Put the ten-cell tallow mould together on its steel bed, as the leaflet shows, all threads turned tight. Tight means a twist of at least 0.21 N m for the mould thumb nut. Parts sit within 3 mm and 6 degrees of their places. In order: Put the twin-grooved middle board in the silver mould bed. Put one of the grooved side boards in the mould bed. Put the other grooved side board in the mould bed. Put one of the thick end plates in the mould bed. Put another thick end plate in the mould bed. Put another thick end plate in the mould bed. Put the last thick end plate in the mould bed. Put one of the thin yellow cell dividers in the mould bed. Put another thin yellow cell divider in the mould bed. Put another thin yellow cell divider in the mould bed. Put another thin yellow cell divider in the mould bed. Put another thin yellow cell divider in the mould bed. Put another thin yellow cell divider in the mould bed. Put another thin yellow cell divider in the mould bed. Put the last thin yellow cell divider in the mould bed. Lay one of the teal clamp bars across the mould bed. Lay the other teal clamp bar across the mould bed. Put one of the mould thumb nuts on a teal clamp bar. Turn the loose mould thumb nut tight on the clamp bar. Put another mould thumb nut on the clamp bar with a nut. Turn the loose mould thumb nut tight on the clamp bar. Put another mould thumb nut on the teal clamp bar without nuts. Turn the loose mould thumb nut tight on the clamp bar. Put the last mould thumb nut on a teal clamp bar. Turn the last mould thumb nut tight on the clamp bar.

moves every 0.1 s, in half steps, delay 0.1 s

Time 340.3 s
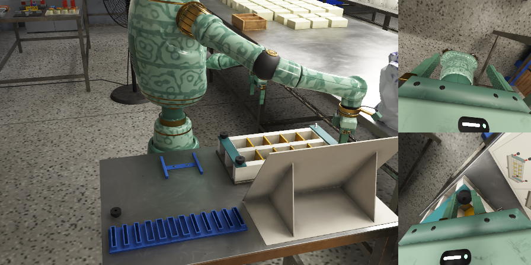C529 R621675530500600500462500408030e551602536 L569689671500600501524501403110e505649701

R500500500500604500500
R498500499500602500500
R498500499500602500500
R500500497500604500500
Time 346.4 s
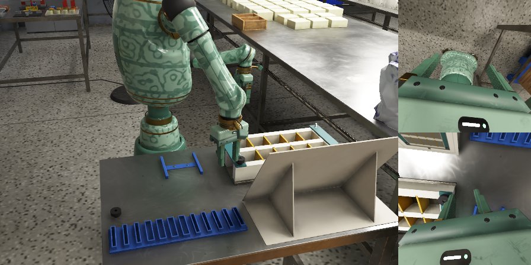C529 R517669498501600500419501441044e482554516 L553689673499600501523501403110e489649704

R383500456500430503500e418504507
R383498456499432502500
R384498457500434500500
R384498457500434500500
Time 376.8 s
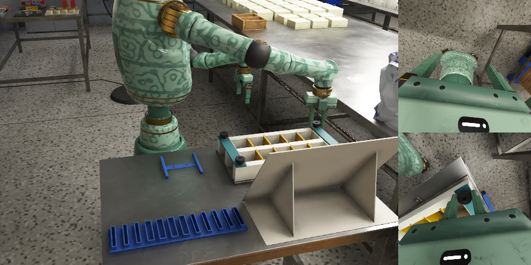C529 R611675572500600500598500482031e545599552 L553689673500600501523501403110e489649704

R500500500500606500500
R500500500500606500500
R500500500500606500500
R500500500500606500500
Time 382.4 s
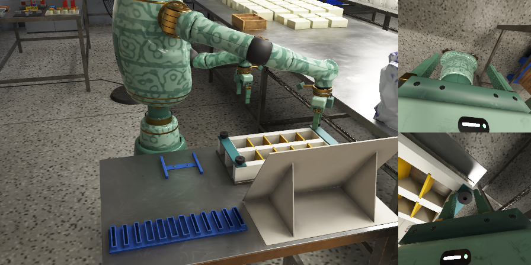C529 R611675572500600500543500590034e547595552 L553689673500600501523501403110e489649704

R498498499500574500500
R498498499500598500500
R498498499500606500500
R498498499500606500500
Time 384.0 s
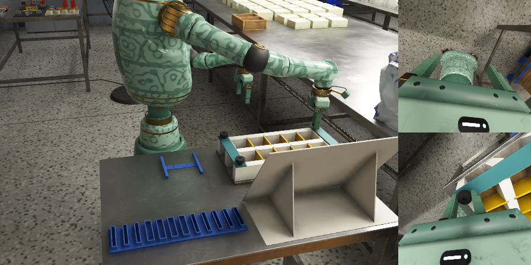C529 R611675573500600500476500403031e544602552 L553689673500600501523501403110e489649704

R501498498500606500500
R501498498500606500500
R501498498500606500500
R500500500500500500500
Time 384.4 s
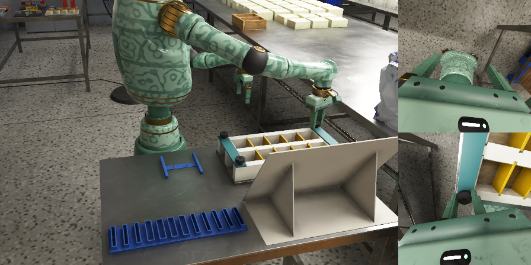C529 R611675573500600500413500450031e544604552 L553689673500600501523501403110e489649704

hold
hold
hold
hold
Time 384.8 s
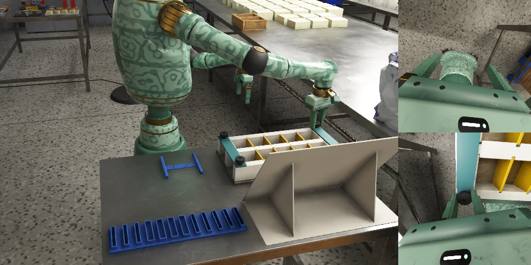C529 R611675572500600500413500451030e544604552 L553689673500600501523501403110e489649704

R499500502500500500500
R499500502500510500500
R499500502500520500500
R499500502500526500500
R499500502500524500500
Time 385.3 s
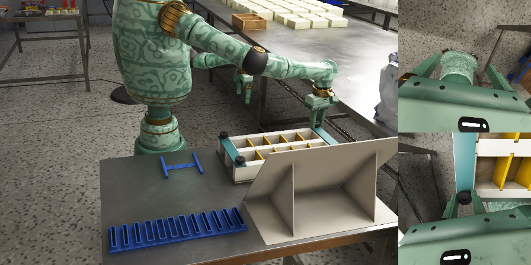C529 R611675572500600500409500458031e544604552 L553689673500600501523501403110e489649704

R499500502500516500500
hold
hold
R500500500500504500513
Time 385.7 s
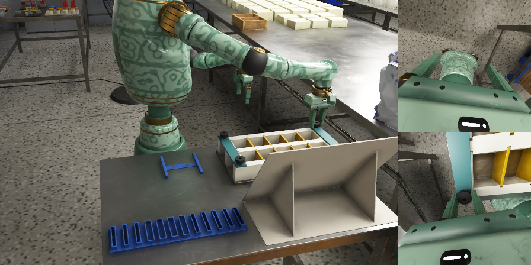C529 R611675573500600500406500465031e544604552 L553689673500600501523501403110e489649704

hold
R498498499
R498498499
R500494500
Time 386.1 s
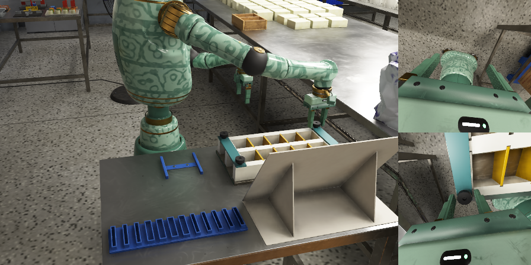C529 R611675572500600500406500466044e544604552 L553689673500600501523501403110e489649704

R500476500
R497456497
R484438491
R467428480502500501522
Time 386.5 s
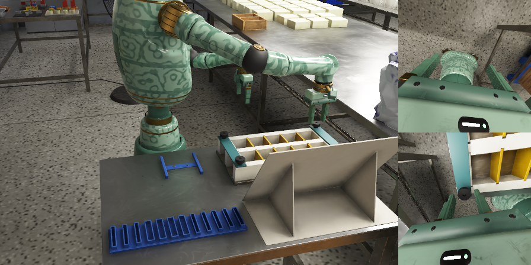C529 R611669572501600500406500466044e543602550 L553689673500600501523501403110e489649704

R445438463
R425454449
R412464443
R406466441
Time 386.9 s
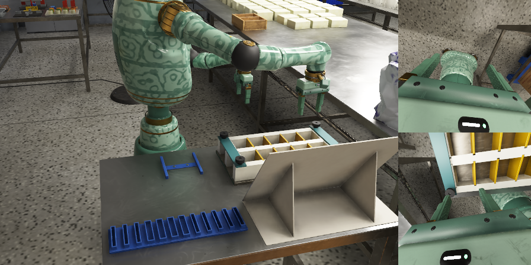C529 R598656563501600500406501466066e534595535 L553689673499600501523501403110e489649704

R409466441
R412470443
R424474451
R437478460
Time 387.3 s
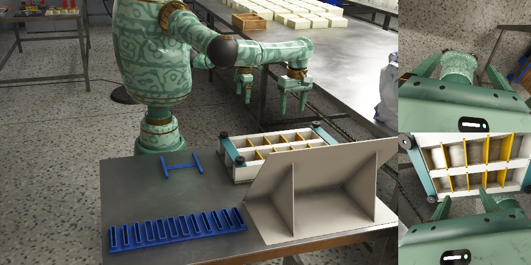C529 R578649551501600500406501466066e515587520 L553689673500600501523501403110e489649704

R454484471
R472490481
R487494491
hold
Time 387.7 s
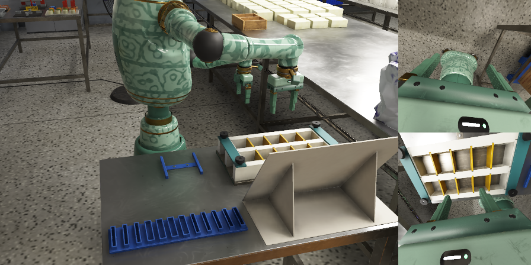C529 R570646545501600500406501466066e505581516 L553688673500600501523501403110e489649704

hold
hold
hold
hold
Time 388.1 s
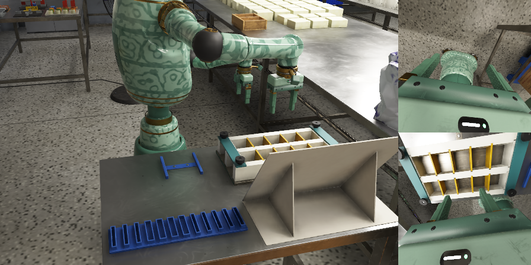C529 R570646545500600500406500466066e504581515 L553689673500600501523501403110e489649704

hold
hold
hold
hold
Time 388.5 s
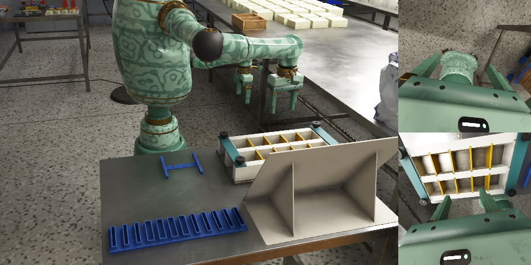C529 R570646545500600500406500466066e504581515 L553689673500600501523501403110e489649704

done
